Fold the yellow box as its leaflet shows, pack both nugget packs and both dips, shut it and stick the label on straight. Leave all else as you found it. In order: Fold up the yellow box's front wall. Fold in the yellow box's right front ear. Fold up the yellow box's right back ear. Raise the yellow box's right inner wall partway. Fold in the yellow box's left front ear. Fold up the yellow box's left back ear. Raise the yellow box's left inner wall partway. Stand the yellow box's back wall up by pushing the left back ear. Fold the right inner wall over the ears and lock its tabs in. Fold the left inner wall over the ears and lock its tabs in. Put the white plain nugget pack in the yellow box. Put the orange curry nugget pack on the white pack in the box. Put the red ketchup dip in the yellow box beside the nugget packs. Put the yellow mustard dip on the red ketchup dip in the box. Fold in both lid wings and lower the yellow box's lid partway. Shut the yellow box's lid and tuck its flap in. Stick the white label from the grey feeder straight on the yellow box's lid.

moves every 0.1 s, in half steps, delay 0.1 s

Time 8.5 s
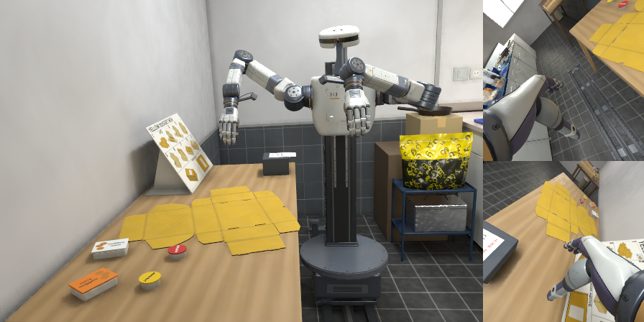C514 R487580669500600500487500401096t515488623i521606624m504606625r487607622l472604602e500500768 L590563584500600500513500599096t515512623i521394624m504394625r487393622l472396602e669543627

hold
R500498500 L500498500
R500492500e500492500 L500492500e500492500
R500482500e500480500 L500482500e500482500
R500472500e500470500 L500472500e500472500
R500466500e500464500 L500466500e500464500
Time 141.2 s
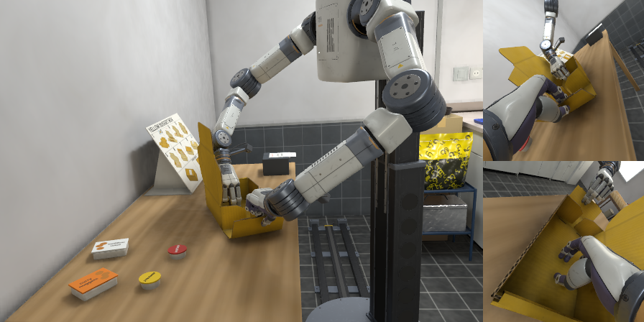C514 R485614561497600499527500404033t515524624i524571625m506571625r490540566l479539559e502522647 L508602499479588543525548416000t514460624i521448625m507448624r490460562l479460556e585524447

Rt500495501 L480434558467500489500r500500497l500500498
L479442568469500489500
L477452577469500491500r500499498l500499498
Ri500501501 L476464581469500491500
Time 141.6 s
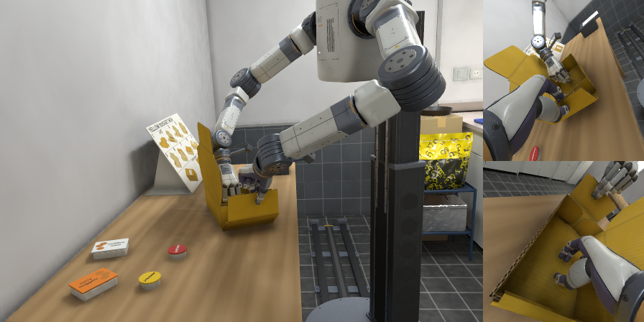C514 R485614561497600499527500404033t515524624i524571625m506571625r490540566l479539559e502521647 L505590510486597522528525407000t514460623i520448625m507447625r490460559l479460553e578512441

Rt500494501 L474476585467500489500
L473486577471498491500r499499499l500499499e411498535
L482494546483498496500
L493498515494498499500
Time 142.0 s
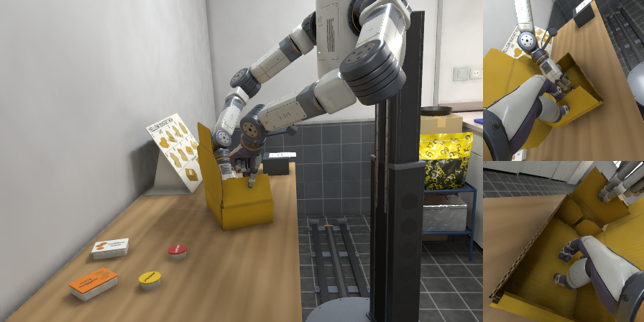C514 R485614561497600499527500404033t515523624i524570625m506571625r490540566l479539559e502521647 L500584525493600500528502404000t514460623i520448625m507447625r490459557l478459552e560509446

Lm498512493r500499499
hold
hold
hold
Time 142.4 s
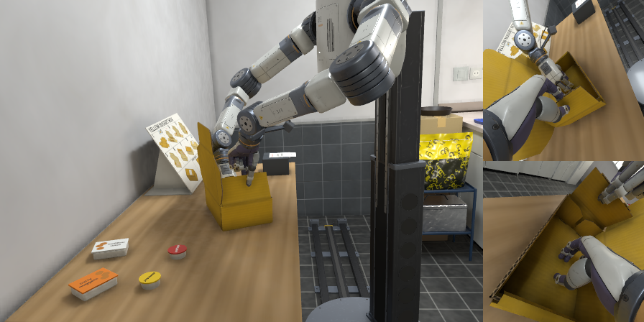C514 R485614561497600499527500404033t515523625i524570625m506571625r490540566l479539559e502521647 L500584527493600497529499404000t514460623i520448625m509447625r490458556l478458551e558509447

Rt501494500i500503500 L499496492t502486495i500510496m497508496
L504490480t500499500i500501500m500501500
L510478459t500502500i499498500m501498500
L516472442504500500500t500503500i499496500m501496500
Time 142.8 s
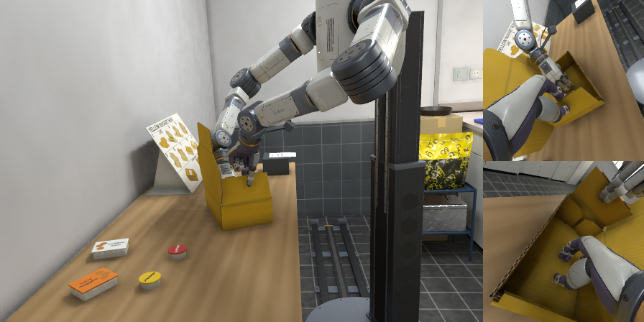C514 R485614561497600499527500404034t515522624i524571625m506571625r490540566l479539559e502521647 L500584525493600497529499404000t514461624i521447626m508447625r490458556l478458551e560509446

Rt500495501 L519482432514500503500t500508499i500493499m501490499r500501502l500501501
Ri500502501 L519498432525500506500t500523500i500480500m500480500r500501504
L517506432531500509500t501519500i501483500m500484500l501502505
L516508434533500509500t501511500i502486500m498489500r500501506l501501504
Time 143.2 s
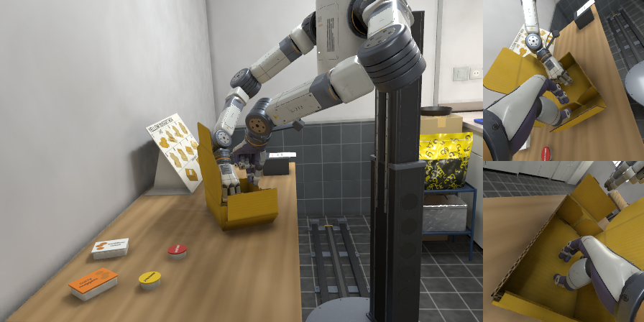C514 R485614561497600499527500404035t515521624i523571625m506571625r490540566l479539559e502521647 L504580513491599507529509405020t514472624i521438625m509435625r490459558l478459552e572503439

Rt500496501 L516510434533500509500i502493500m498496500
Rt500497501 L516514436533500511500m498498500r500500504l500500502
Ri500503501 L514524440533500511500r500500502
L513538448533500511500i501499500r500500502l500500502
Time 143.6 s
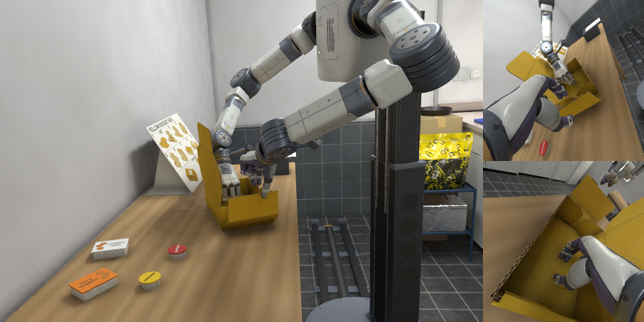C514 R485614561497600499527500404035t515521624i523571625m506571625r490540566l479539559e502521647 L508581500484594529528532410044t515483624i523424625m507424625r490460564l479460557e585505437

L506554463533500511500e513566529
L504562478529500509500l500500502e506580540
Rt500497501 L503546490519500506500e503560532
hold
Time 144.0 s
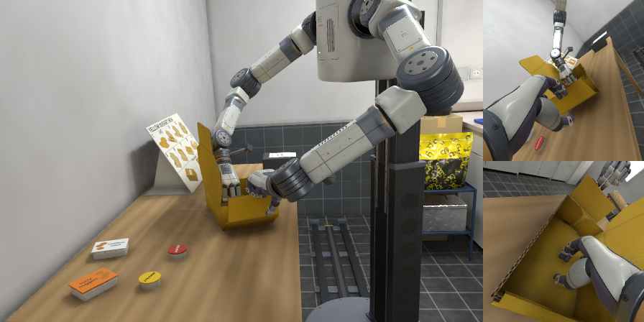C514 R485614561497600499527500404035t515522625i523571626m506571625r490540566l479539559e502521647 L510591492477584550525555420044t515483624i524423625m507424625r490460566l478461559e589517442

Ri501503500
Rt500497500 L498500500500500498500
hold
hold
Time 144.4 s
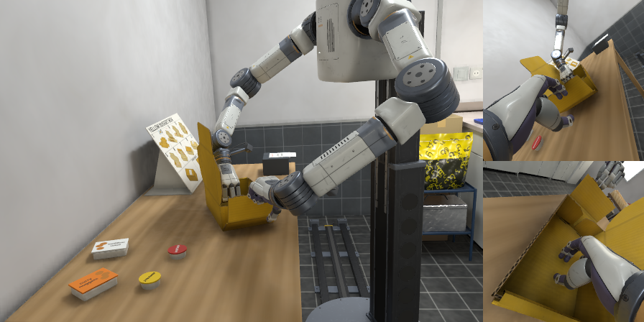C514 R485614561497600499527500404034t515522625i524572625m506571625r490540566l479539559e502521647 L510593492476582552524557422045t515483624i524423625m507424625r490460566l478461560e589520444

L488504519
Ri500502501 L482506540500502500500e496526519
L478498558e500534524
L478488564e502526518
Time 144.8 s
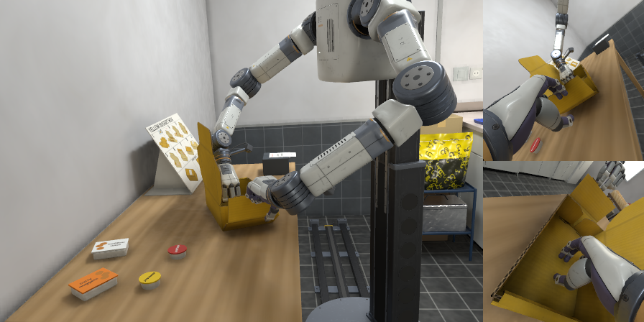C514 R485614561497600499527500404035t515522625i524572625m506571625r490540566l479539559e502521647 L509593496476582553524557422045t515483624i524423625m507424625r490460566l478461560e588522446

Rt500498500i500502501 L477488571
L477496573
L479506568
L480514562
